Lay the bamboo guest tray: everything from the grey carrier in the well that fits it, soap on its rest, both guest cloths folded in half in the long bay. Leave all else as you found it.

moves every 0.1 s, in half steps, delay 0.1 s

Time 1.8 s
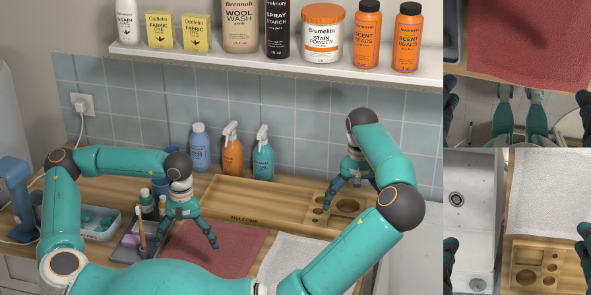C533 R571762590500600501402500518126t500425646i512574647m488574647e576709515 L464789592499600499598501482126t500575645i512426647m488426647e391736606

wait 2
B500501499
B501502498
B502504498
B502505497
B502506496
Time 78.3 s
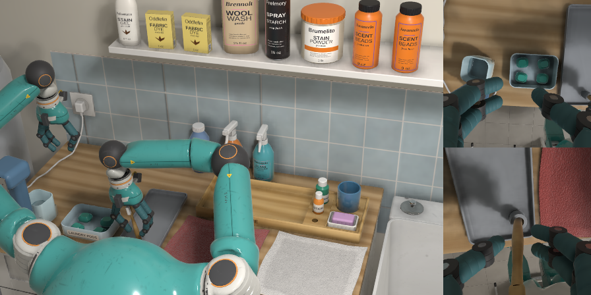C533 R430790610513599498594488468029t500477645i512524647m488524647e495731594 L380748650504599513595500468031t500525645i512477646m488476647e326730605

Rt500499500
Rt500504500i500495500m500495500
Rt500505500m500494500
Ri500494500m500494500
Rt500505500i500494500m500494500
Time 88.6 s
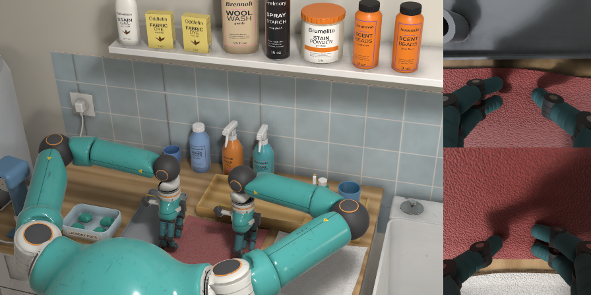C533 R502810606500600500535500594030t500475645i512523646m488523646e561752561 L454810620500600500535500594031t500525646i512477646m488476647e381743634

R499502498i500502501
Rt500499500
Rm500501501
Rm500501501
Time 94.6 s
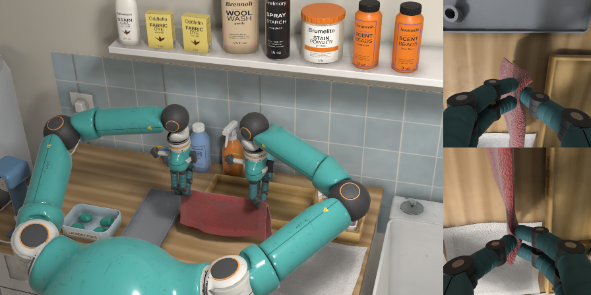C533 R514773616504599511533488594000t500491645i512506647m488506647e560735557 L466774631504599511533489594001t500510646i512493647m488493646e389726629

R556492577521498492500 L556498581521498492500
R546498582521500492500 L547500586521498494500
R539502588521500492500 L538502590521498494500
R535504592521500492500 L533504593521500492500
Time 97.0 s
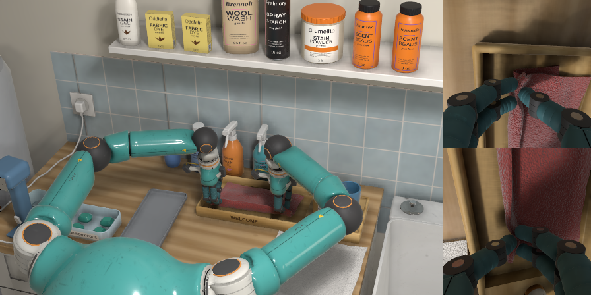C533 R530804644507598520532479592000t500491645i512506647m488506647e558752565 L482806660507598520531479593001t500510646i512493647m488493646e405745631

hold
L497506499498500501500
hold
hold
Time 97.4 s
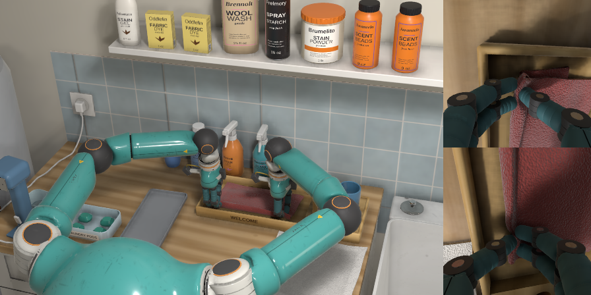C533 R530806643506598517532482593000t500491645i512506647m488506647e558753566 L482807659506598516531482593000t500511646i512493647m488493646e406746631

hold
R500496500 L498504501
R499482498498500501500 L499488498498500501500
R500464496496500502500 L497470495496500502500
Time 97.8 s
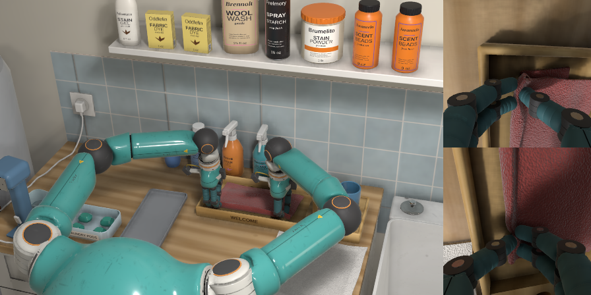C533 R530806643506598517532482593000t500491645i512506647m488506647e558753566 L482807659506599516531483593000t500510646i512493647m488493646e406746631

R499446494494500501500 L496448493496500502500
R497436490492500502500 L495436489495500503500
R496434487492500502500 L494434487493500504500
R496436484493500504500 L495434485493500504500
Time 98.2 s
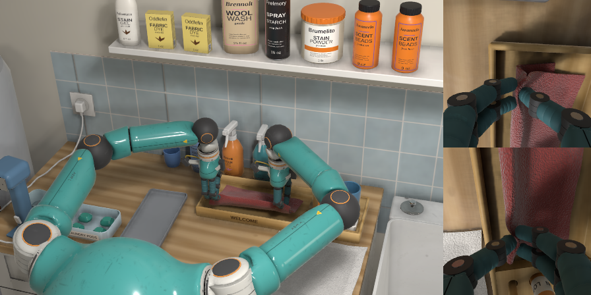C533 R529795642504599513532487594000t500491645i512506647m488506647e557748567 L481798657504599513532486594001t500510646i512493647m488493646e406742630

R495436480493500504500 L493434481493500504500
R494438479492500502500 L492438479493500504500
R493446481494500501500 L493448481495500503500
R493458486496500500500 L493460486495500503500
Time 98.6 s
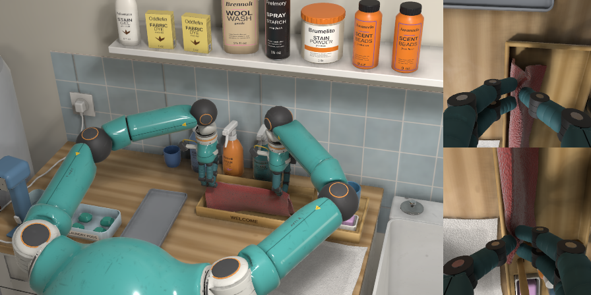C533 R528781637502600507533492594000t500491645i512506647m488506647e555742567 L480784653502600507532492595001t500510646i512493647m488493646e407735628

R498478492 L496476491
R501494497498500501500
hold
hold
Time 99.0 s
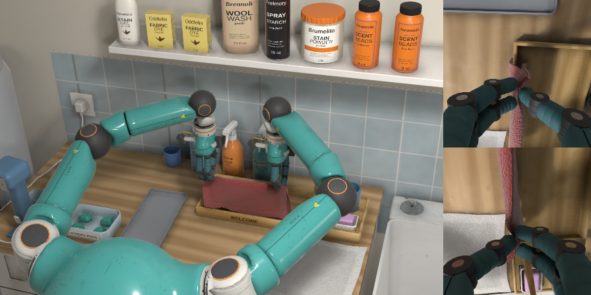C533 R527776635502600505533494594000t500491645i512506647m488506647e555740567 L479778651501600505532495595000t500510646i512493647m488493646e407732627

hold
R500500500
hold
hold
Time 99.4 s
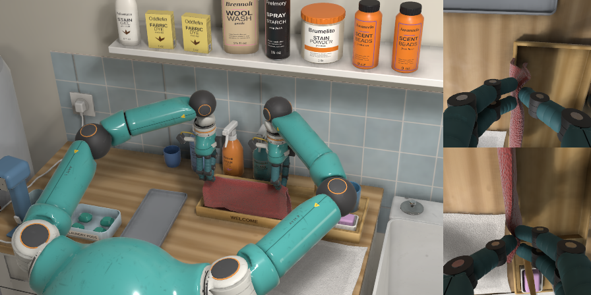C533 R527776635502600505533495594000t500491645i512506647m488506647e554740567 L479778651501600505532495595000t500510646i512493647m488493646e407732627

hold
hold
hold
hold
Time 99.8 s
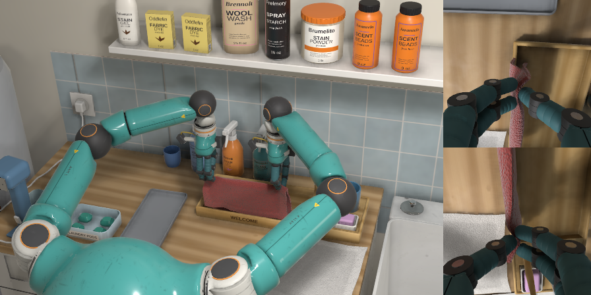C533 R527776635502600505533495594000t500491645i512506647m488506647e554740567 L479778651501600505532495595000t500510646i512493647m488493646e407732627

hold
hold
L498500501
hold
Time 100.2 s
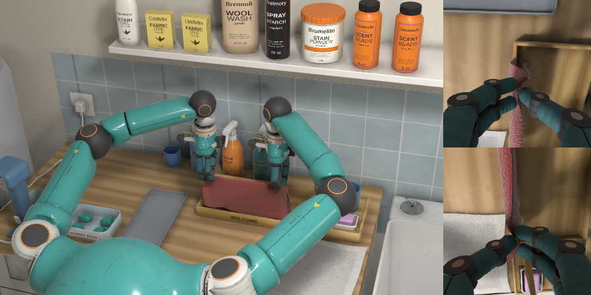C533 R527776635502600505533495594000t500491645i512506647m488506647e554740567 L479778651501600505532495595000t500510646i512493647m488493646e407732627

hold
hold
hold
hold
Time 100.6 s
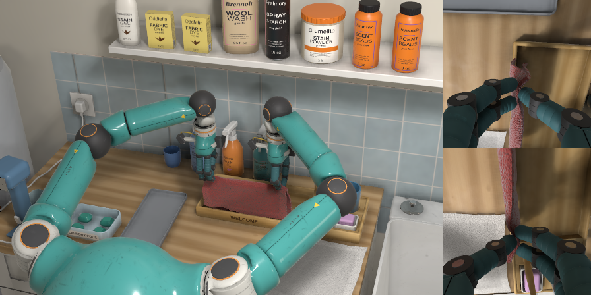C533 R527776635502600505533495594000t500491645i512506647m488506647e554740567 L479778651501600505532495595000t500510646i512493647m488493646e407732627

hold
hold
hold
hold
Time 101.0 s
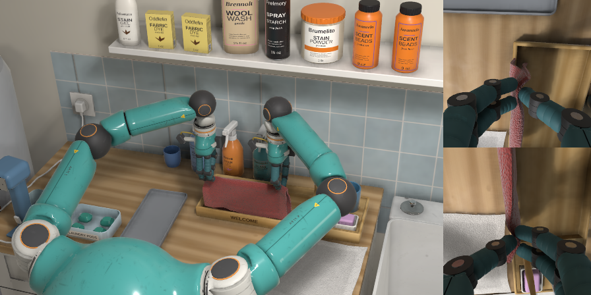C533 R527776635502600505533495594000t500491645i512506647m488506647e554740567 L479778651501600505532495595000t500510646i512493647m488493646e407732627

R500490500498500501500 L500490500498500501500
R501484502 L501484502
R505498511 L504498513
R510518524502500499500 L508518525502500499500
R513528536505500497500 L511528535505500497500
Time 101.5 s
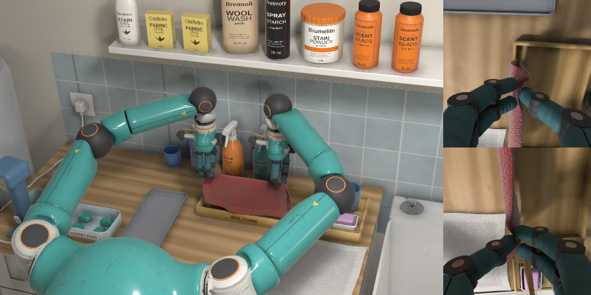C533 R527774636501600504533495594000t500491645i512506647m488506647e553739568 L479776652501600504532496595000t500510646i512493647m488493646e409732627

R513526540509500496500e492506511 L513526540507500496500
R513526540512500496500e494506510 L513528540510500497500
R515528539512498496500 L513530540513500496500
R515536539513498496500 L514534542515500495500
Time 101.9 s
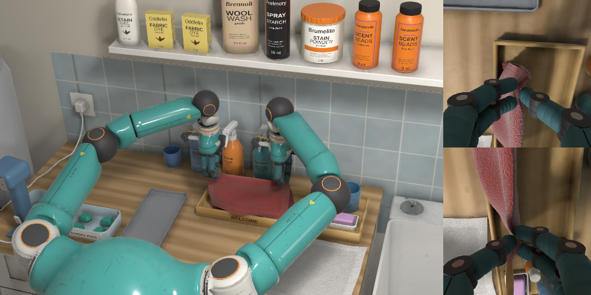C533 R530780644503599510533490594000t500491645i512506647m488506647e552741570 L482782660503600509532491594000t500510646i512493647m488493646e412735626

R513538540515500495500 L513538540513500496500
R513542538515500495500 L513544538513500496500
R513546536513500496500 L512548537515500495500
R512548532513500496500 L511548535513498496500
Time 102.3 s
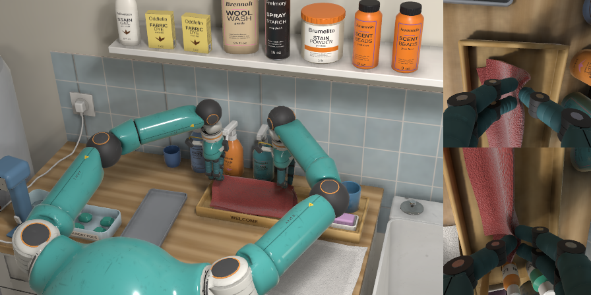C533 R533788653507598520532479593000t500491645i512506647m488506647e551745572 L485790669506598519532480593000t500510646i512493647m488493646e413739627

R510550529512500496500 L511550530511498495500
R509550522510500497500 L508550525509500496500
R507548519507500496500 L507550519507500496500
R506542517507500496500 L506542517508500498500
